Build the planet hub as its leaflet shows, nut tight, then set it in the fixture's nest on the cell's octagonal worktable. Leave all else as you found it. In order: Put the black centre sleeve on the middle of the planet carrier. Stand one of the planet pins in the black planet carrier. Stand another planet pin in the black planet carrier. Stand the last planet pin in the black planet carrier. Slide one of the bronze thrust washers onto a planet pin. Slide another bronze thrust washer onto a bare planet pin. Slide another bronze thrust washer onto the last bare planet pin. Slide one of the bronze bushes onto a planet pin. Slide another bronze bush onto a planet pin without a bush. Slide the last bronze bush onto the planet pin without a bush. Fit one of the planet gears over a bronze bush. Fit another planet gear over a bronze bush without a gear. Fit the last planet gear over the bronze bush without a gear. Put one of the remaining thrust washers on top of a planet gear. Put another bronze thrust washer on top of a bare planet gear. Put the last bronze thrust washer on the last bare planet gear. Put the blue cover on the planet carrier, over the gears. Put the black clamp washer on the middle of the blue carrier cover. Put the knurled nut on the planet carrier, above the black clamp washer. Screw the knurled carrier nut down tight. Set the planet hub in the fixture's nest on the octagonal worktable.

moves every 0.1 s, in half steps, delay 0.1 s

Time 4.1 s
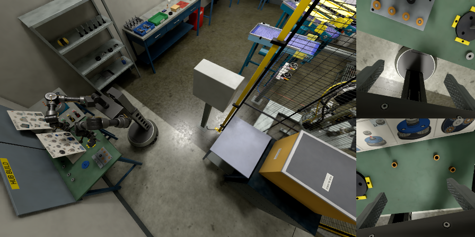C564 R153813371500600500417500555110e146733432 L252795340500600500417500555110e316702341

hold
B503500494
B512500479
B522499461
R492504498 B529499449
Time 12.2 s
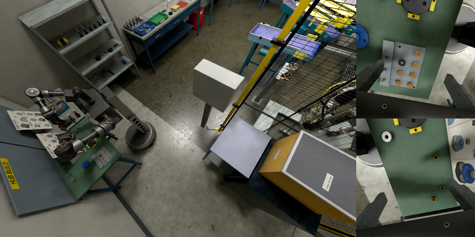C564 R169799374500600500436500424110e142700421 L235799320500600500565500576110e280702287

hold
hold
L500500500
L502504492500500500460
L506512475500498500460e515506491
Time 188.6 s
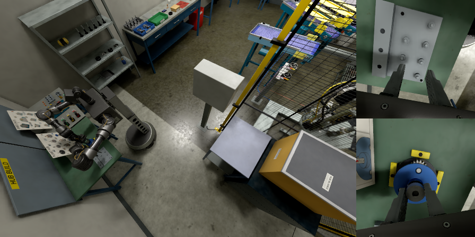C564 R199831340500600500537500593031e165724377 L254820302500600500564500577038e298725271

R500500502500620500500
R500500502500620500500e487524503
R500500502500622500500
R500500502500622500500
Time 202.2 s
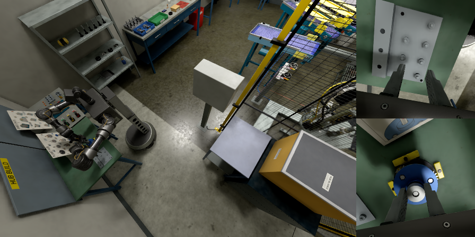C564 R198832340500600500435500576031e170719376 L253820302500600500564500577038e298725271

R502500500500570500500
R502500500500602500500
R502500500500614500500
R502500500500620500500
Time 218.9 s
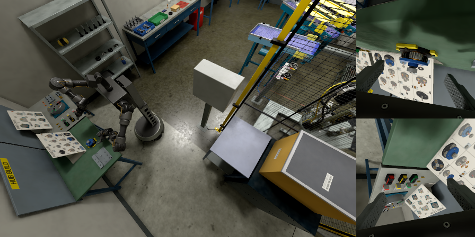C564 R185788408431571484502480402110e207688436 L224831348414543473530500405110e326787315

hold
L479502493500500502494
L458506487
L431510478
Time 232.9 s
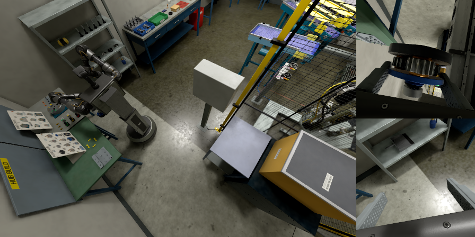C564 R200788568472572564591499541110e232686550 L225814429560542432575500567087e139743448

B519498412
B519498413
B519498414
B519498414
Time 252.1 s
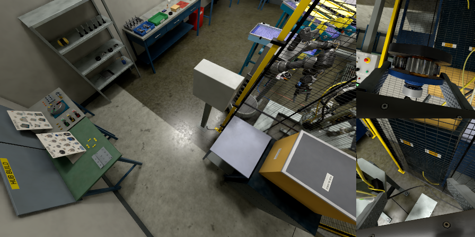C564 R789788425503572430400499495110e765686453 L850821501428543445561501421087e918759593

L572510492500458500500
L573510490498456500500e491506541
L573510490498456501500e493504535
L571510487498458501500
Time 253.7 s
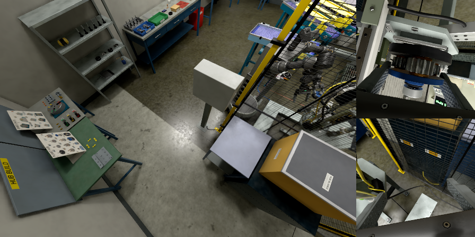C564 R789788424503572430400499495110e765686453 L908842476516543411598500518087e915775587

L522504477498486500500
L509494488
hold
hold
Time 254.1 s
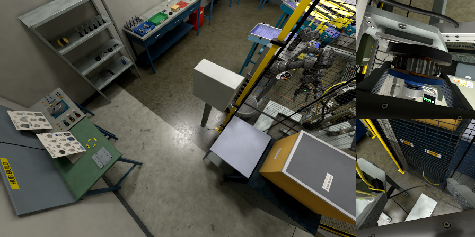C564 R789788424503572430400499495110e765686453 L914846471525543413596501528087e914779581

hold
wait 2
L498490501497500497500
hold
L496490501
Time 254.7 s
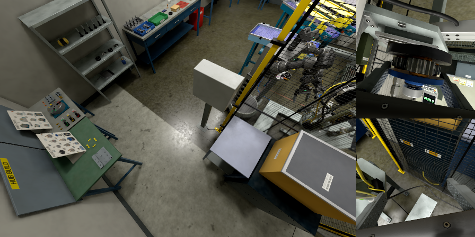C564 R789788424503572430400499495110e765686453 L914845470526542413596500528087e914779580

hold
hold
hold
L498494485
L498498468498502500500
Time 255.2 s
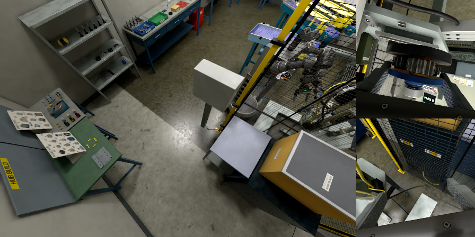C564 R789788424503572430400499495110e765686453 L914845470526542413596500528087e914779580

L495500445498504500500
L497504433e492506436
L495502422498504500500
L495502422
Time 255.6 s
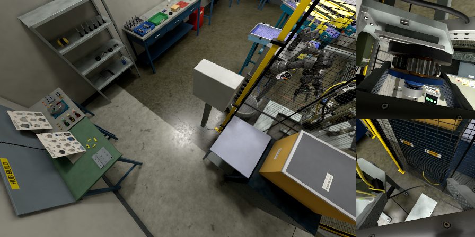C564 R789788425503572430400499495110e765686453 L914847461524542413596500527087e913781572

L499502425
L504498429500502500500
L510496428
L514492431
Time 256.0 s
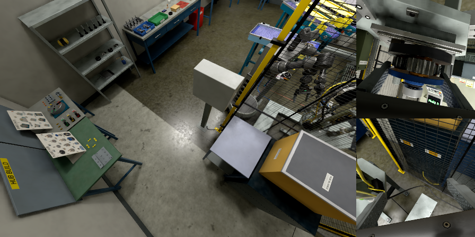C564 R789788424503572430400499495110e765686453 L914849445522542412597500525087e909783558

L513492433
L514488436
L514490446
L511492457
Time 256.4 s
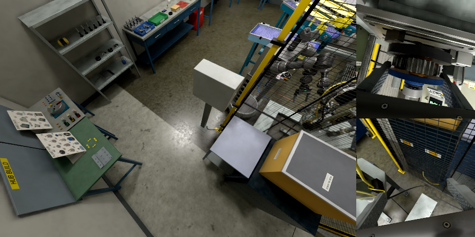C564 R789788424503572430400499495110e765686453 L917850432521543412597501524087e904785546

L506500475
L503508488
L502516500
L501516504
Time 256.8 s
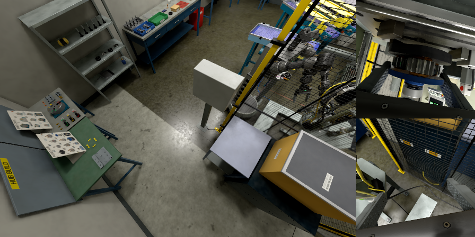C564 R789788424503572430400499495110e765686453 L918851425522543412597501524087e900787539

L497510503
L498504501
L497500503
L495500503
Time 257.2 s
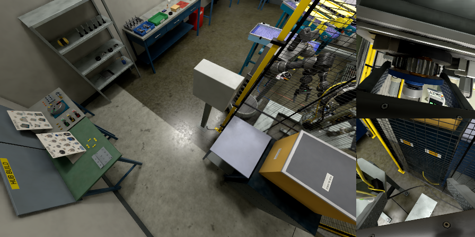C564 R789788424503572430400499495110e765686453 L919855425522543412597501524087e898790538

L491498502
L487498501
L484498500
L484498500
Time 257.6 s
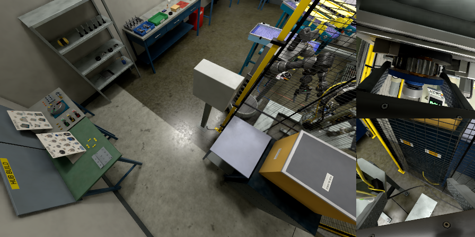C564 R789788425503572430400499495110e765686453 L918855425523542412597500525087e897790538

L485498500
L486498498
L486498498
hold
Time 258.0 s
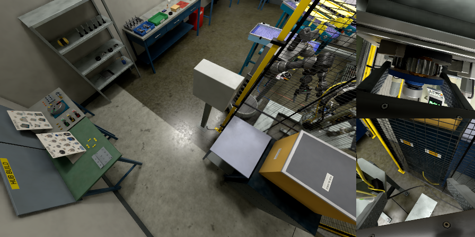C564 R789788425503571430400499495110e765686453 L917855425523542412597500526087e897790538

hold
L494500499500502502517
L498498500
L500498500
L498496501
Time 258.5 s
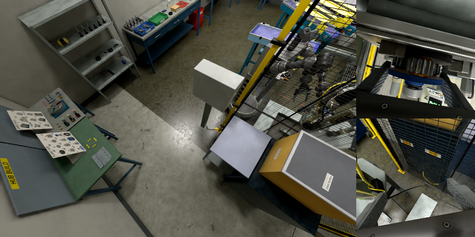C564 R789788425503571430400499495110e765686453 L917855425523542412597500525087e897791538

L494490517
L488482540
L479468575e554464570
L479466600502502500500e559460592
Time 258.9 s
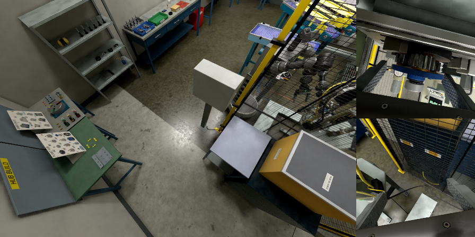C564 R789788424503572430400499495110e765686453 L915853429523542412597500525104e900789541

L478466608e554462596
L478470608e545470598
L478470608e539470599
L478470608e531474597
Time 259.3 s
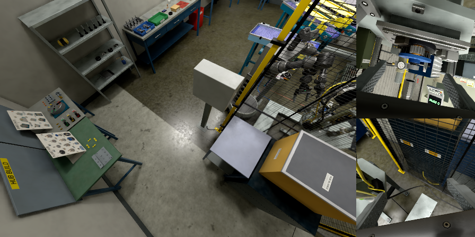C564 R789788425503571430400499495110e765686453 L911846449522542412597500525104e910782559

L479470598e521478586
L483476582e514482574
L487486559e507488551
L492494537
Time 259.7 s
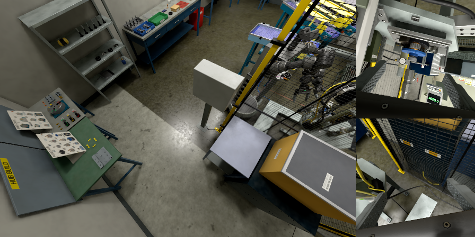C564 R788788425503571430400499495110e765686453 L907840466522542412597500525104e915777576

L496498517
hold
hold
hold
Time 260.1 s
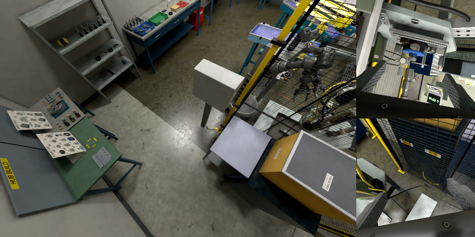C564 R789788425503571430400499495110e765686453 L907840470522542412597500524104e915776580

hold
hold
L502500500
L502502500
L502502500
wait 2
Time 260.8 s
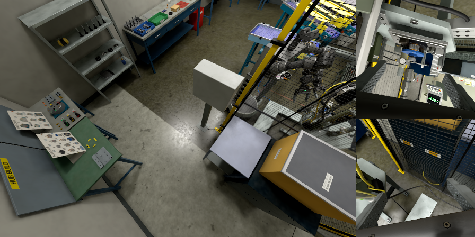C564 R789788425503571430400499495110e765686453 L907840470522543412597500524104e915776580

hold
hold
hold
hold
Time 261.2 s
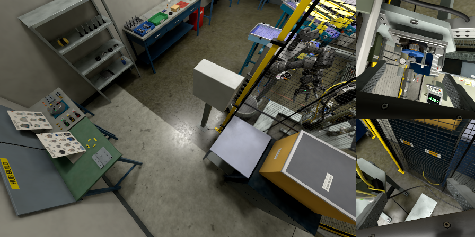C564 R789788425503571430400499495110e765686453 L907840470522542412597500524104e915776580

hold
hold
hold
hold
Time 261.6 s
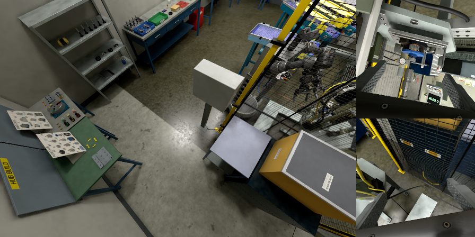C564 R789788425503571430400499495110e765686453 L907840470522542412597500524104e915776580

done
